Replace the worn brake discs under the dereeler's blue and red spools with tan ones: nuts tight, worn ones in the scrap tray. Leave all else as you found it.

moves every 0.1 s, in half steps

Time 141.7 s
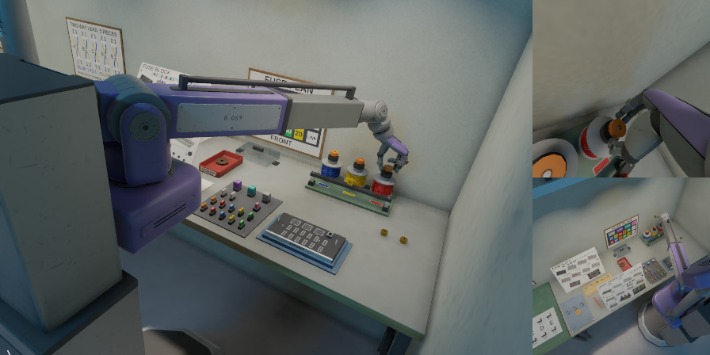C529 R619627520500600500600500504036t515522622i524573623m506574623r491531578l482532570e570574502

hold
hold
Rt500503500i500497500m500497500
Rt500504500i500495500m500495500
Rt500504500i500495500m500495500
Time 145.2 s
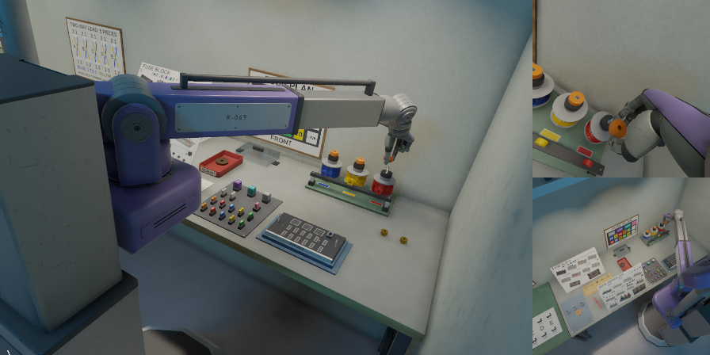C529 R613614512501600500558500581023t515526622i524565623m506564623r492528564l483531556e576564475

R433564408501444502500t501518494i498489498m500492497
R432568409500444500500t501519494
R436578415500448500500
R444590427500454503500
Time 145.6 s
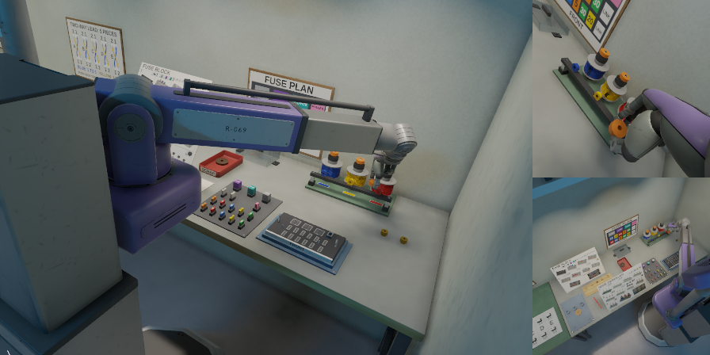C529 R597630491501600500517499598023t514526622i524565623m506564623r492528564l483531556e572577456

R459596445500466503500
R473596465498478501500
R485582481498488501500
R493558490498494501500t502517495m500493498
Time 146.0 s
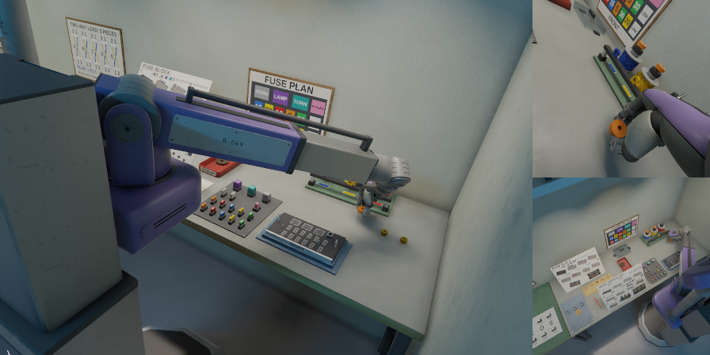C529 R591650483500600500499500600023t514526622i523565623m506564623r492528564l483531556e571594450

R498538497t503519494m500492497
R499524498t502513496i499492498m500495498
R497512500
hold
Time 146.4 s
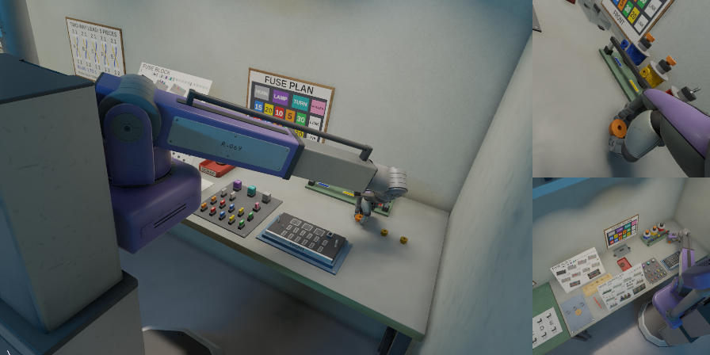C529 R591656482500600500498500600023t515526622i524565623m506564623r492528564l483531556e572599449

hold
R500498500
Rt501510498i499494499m500496499
Rt500503500i500498500m500499500r500500499
Rt500499500i500501500m500501500r501500500
